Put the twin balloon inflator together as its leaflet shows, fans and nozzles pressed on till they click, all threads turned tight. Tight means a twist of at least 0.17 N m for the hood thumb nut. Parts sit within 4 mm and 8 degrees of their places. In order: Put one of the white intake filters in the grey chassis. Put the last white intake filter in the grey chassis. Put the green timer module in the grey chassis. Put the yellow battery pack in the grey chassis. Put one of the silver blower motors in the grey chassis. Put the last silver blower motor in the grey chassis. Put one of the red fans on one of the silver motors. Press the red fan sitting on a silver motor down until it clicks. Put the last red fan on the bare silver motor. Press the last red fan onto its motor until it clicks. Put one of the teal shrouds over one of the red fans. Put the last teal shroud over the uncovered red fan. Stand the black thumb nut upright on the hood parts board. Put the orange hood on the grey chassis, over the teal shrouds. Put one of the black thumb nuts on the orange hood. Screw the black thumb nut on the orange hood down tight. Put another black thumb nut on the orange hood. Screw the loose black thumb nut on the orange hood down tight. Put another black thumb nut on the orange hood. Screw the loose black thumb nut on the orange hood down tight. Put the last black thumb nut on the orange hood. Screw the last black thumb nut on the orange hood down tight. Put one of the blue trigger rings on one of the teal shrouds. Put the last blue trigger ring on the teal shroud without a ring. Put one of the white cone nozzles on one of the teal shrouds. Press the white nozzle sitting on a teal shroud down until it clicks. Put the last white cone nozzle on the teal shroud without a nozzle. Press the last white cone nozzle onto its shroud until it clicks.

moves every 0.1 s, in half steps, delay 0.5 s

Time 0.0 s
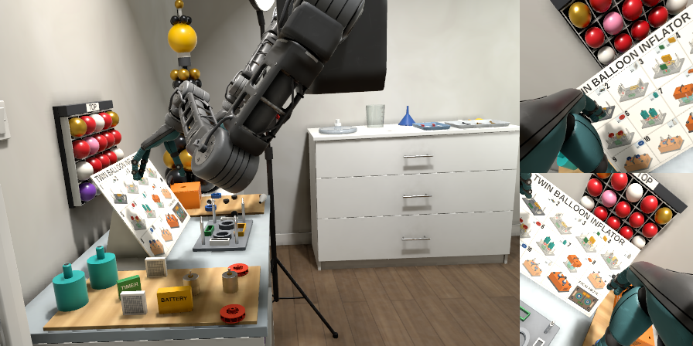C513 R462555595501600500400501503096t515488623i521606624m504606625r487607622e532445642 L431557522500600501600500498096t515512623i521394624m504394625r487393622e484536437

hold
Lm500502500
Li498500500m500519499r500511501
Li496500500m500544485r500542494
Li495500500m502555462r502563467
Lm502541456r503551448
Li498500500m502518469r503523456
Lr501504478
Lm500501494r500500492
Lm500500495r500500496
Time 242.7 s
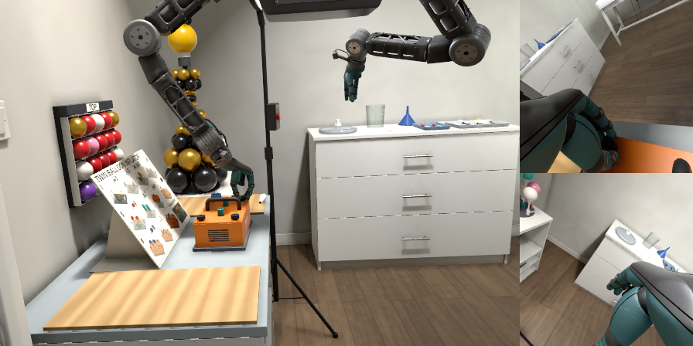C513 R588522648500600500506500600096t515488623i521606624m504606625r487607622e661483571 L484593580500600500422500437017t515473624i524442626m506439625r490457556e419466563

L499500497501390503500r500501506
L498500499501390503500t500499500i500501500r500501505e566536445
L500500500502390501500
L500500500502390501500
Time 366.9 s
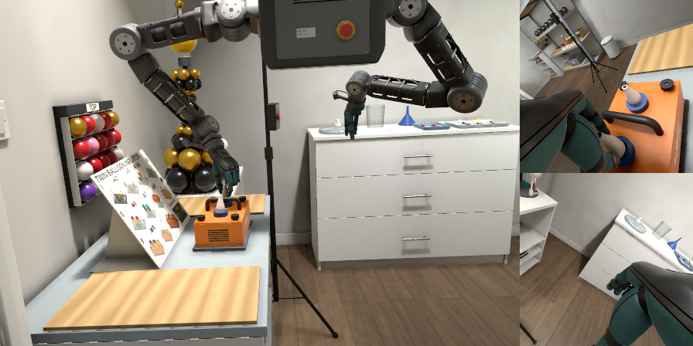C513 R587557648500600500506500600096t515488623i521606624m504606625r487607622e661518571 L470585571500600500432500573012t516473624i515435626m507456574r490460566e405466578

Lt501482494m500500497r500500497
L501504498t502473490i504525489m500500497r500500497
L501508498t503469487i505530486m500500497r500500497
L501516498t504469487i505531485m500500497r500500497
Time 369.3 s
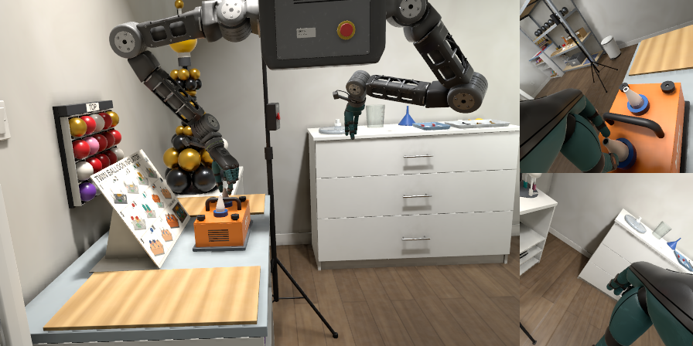C513 R588557648500600500506500600096t515488623i521606624m504606625r487607622e661518571 L470582570500600500432500573016t514475624i515432625m507456566r490459560e405463579

hold
L500500500
hold
hold
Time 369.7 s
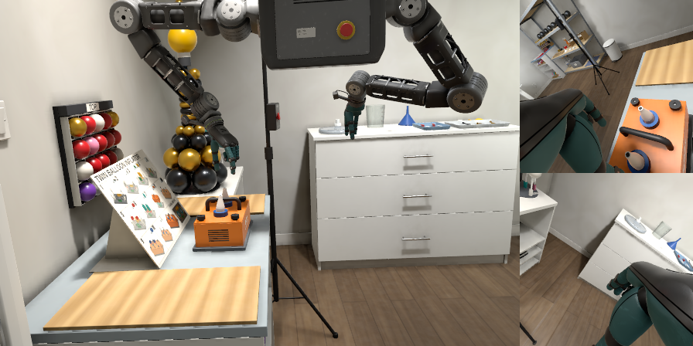C513 R587557648500600500506500600096t515488623i521606624m504606625r487607622e661518571 L471565570500600500432500573045t515495624i515412625m506457573r490459565e406445586

hold
hold
hold
hold
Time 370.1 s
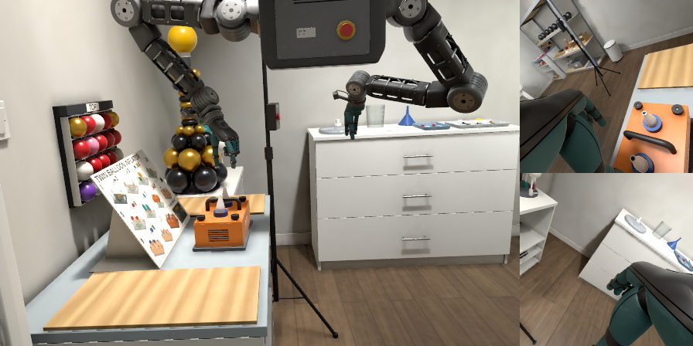C513 R588557648500600500506500600096t515488623i521606624m504606625r487607622e661518571 L472562570500600500432500573046t515495624i515411625m506456574r490459566e407441587

hold
hold
hold
hold
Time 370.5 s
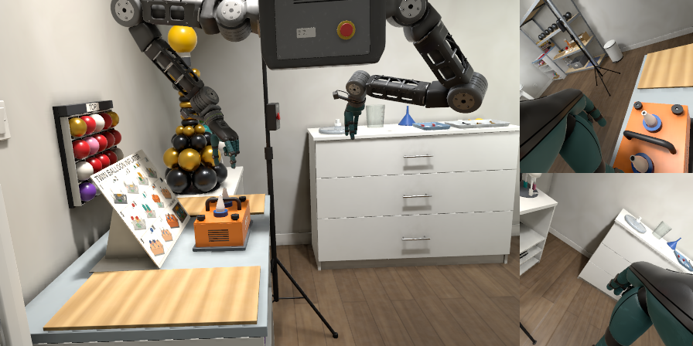C513 R588557648500600500506500600096t515488623i521606624m504606625r487607622e661518571 L472562570500600500432500573046t515495624i515411625m506456574r490459566e407441587

hold
hold
hold
hold
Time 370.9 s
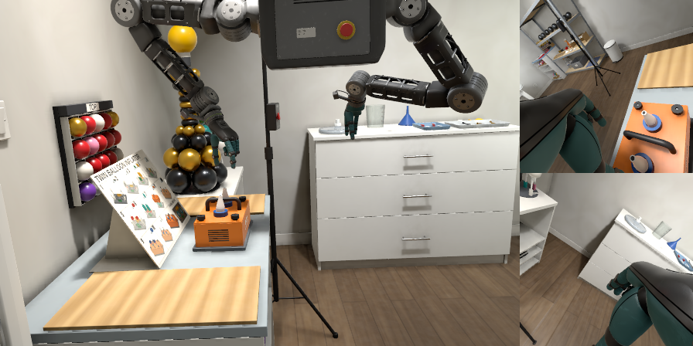C513 R588557648500600500506500600096t515488623i521606624m504606625r487607622e661518571 L472562570500600500432500573046t515495624i515411625m506456574r490459566e407441587

done
